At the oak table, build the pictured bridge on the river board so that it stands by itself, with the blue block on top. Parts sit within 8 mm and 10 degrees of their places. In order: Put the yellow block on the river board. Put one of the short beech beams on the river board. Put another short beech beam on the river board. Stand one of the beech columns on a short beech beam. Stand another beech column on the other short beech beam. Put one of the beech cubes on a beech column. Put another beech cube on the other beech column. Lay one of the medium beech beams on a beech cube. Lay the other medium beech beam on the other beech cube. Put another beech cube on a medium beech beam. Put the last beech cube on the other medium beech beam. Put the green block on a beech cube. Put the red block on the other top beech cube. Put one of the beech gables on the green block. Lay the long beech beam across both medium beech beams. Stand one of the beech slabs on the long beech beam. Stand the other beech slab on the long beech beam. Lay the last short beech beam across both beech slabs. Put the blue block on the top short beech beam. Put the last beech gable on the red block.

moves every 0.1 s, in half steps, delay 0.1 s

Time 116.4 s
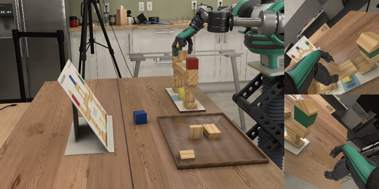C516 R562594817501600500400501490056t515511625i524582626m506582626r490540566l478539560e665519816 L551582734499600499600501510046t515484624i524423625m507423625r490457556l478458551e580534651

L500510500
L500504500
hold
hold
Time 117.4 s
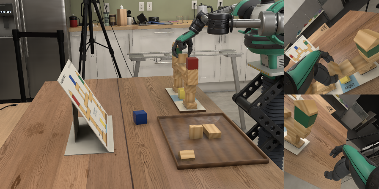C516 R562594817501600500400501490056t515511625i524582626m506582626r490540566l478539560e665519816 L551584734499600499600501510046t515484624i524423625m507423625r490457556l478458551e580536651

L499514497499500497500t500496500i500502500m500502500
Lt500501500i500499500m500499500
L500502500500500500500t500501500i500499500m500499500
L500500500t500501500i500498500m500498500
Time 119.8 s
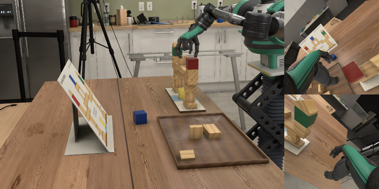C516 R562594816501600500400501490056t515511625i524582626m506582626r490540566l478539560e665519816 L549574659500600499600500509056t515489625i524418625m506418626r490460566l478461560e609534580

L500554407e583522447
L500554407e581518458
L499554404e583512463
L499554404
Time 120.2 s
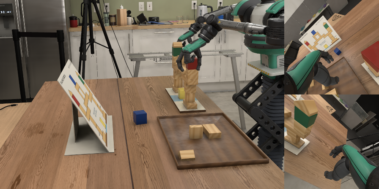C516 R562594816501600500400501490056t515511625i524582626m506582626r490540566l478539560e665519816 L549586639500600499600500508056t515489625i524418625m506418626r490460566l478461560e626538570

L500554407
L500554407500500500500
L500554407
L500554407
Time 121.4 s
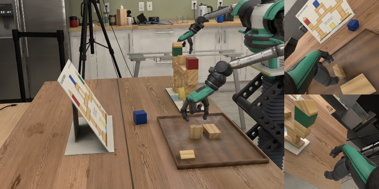C516 R562594816501600500400501490056t515511625i524582626m506582626r490540566l478539560e665519816 L549624589501600499600499508056t515489625i524418625m506418626r490460566l478461560e646542566

L500508500
L500504500
hold
hold
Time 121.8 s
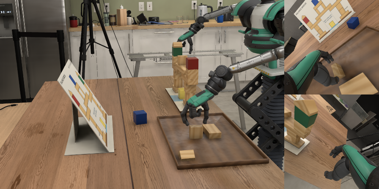C516 R562594816501600500400501490056t515511625i524582626m506582626r490540566l478539560e665519816 L548626589501600499600499508056t515489625i524418625m506418626r490460566l478461560e646542566

hold
L502510501502502501500
L503520502
L503526502
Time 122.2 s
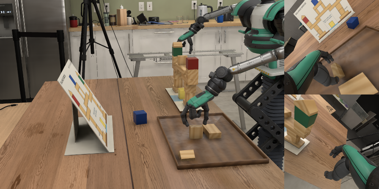C516 R562594817501600500400501490056t515511625i524582626m506582626r490540566l478539560e665519816 L549629589500600500600500507056t515489625i524418625m506418626r490460566l478461560e646543566

L499526502t500497500i500503500m500503500
L500520500t500495500i500505500m500505500
L500512500i500505500m500505500
L500504500t500496500i500505500m500505500
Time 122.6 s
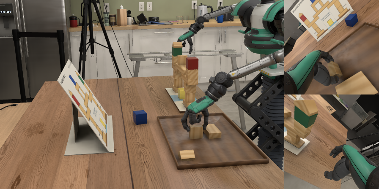C516 R562594816501600500400501490056t515511625i524582626m506582626r490540566l478539560e665519816 L549633589500600500600500507049t515486625i524422625m506422626r490460566l478461560e644544566

Lt500501500i500505500m500501500
Lt500495499i499502500m500502499
L500498500t501489499i499503500m500504499r500500497l501499498
L500486500t501483498i499505499m500507498
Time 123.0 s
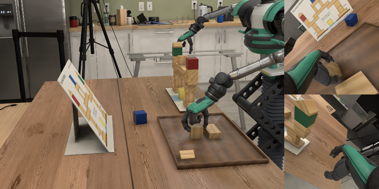C516 R562594816501600500400501490056t515511625i524582626m506582626r490540566l478539560e665519816 L549633589500600500600500507047t515485624i524423626m506423625r490460565l479461559e644544566

L501466503t501485498r500500497l501499497
L501440517t501485498i500508499m500509498r500500497
L501422533r500500497l500500498
L500414554r500500497l500500498
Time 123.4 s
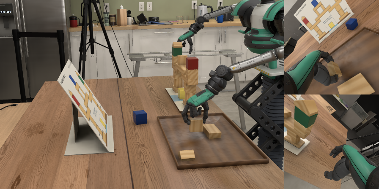C516 R562594816501600501400501490056t515511625i524582626m506582626r490540566l478539560e665519816 L549622593500600500600500507046t515484625i524423625m507423625r490460561l479460556e647541566

L501416568i499508499r500500497l500500498
L501422580
L501428584r500499498l500499498e474492501
L500430589e463492503
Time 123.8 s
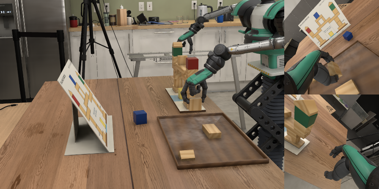C516 R562594816501600501400501490056t515511625i524582626m506582626r490540566l478539560e665519816 L549605609500600500600500508046t515485625i524424626m507424625r490460558l479460554e645539566

L500432589e455494505
L502434590r500499498l500499498
L502432590
L502432590
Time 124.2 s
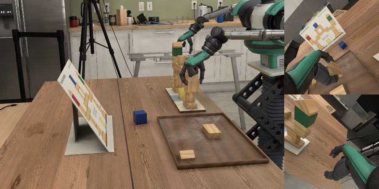C516 R562594816501600501400501490056t515511625i524582626m506582626r490540566l478539560e665519816 L550590628500600500600500508046t515485625i524424626m507424625r490459556l478458551e634538568

L503434588r499498499
L500434589
L500432589e418474539
L502432590500498500500e419464545
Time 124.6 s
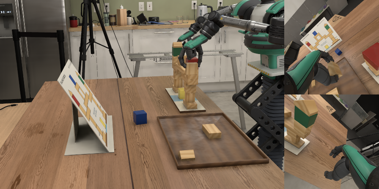C516 R562594816501600501400501490056t515511625i524582626m506582626r490540566l478539560e665519816 L550573650500600499600500508046t515485625i524424626m507424625r490457556l478458551e617535574

L502434590
L503440593
L502446597
L502462602
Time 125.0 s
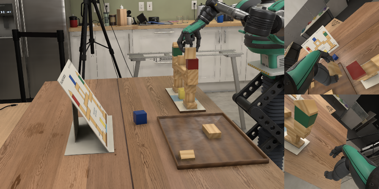C516 R562594816501600501400501490056t515511625i524582626m506582626r490540566l478539560e665519816 L551561670500600499600500509046t515485625i524424626m507424625r490457556l478458551e600528588

L502480606e434474586
L500504608e441484590
L502522606e448496595
L503542600e457508591
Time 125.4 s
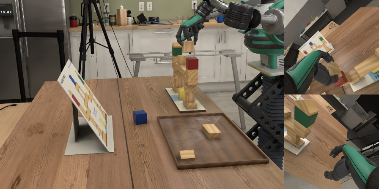C516 R562594817501600501400501490056t515511625i524582626m506582626r490540566l478539560e665519816 L552563693500600499600500509046t515485625i524424626m507424625r490457556l478458551e587524608

L502556594e466514584
L503564588502500501500
L503566581
L501560561
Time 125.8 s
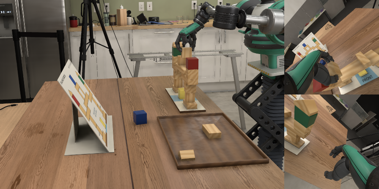C516 R562594817501600501400501490056t515511625i524582626m506582626r490540566l478539560e665519816 L552577712500600499600500509046t515485625i524424626m507424625r490457556l478458551e581528627

L501552538
L500536516
L501520503
L501510498
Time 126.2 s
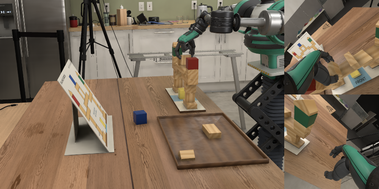C516 R562594816501600500400501490056t515511625i524582626m506582626r490540566l478539560e665519816 L553583715500600499600500509046t515485625i524424626m507424625r490457556l478458551e580533632

hold
hold
L500500500
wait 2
Lt500484498m499507499
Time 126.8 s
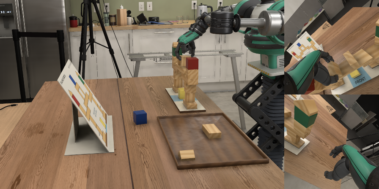C516 R562594816501600500400501490056t515511625i524582626m506582626r490540566l478539560e665519816 L553584715499600499600501509046t515485625i524424626m507424625r490457556l478458551e580533631

hold
L500500500
L498506499500498500500
L497514498500496500500t501488498i500506499m500506499
